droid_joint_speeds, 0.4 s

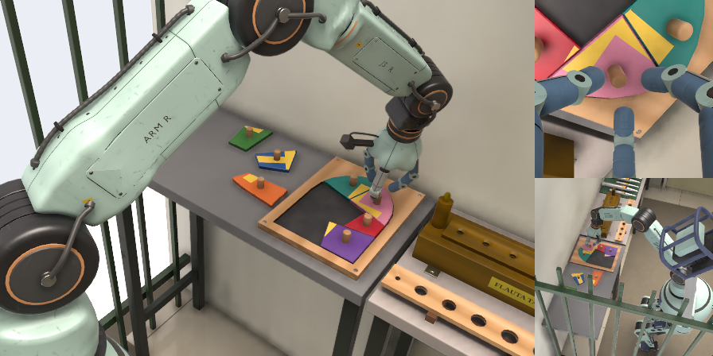R joints 22 36 80 22 51 -43, 562 -173 61, 17 18 -97, 97 12 20, 33, tips 0 -25 146, 21 12 146, -21 12 147. Torso joints 193. Base. Camera -252 -459 678, 67 45 -60, 59 -80 6

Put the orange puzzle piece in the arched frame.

[-0.13, -0.32, 0.41, 0.05, -0.14, 0.19, 0.73, 0.000, 0.000, 0.000, 0.000, 0.000, 0.000, 0.000, 0.000, 0.000, 0.000, 0.000, 0.000, 0.000]
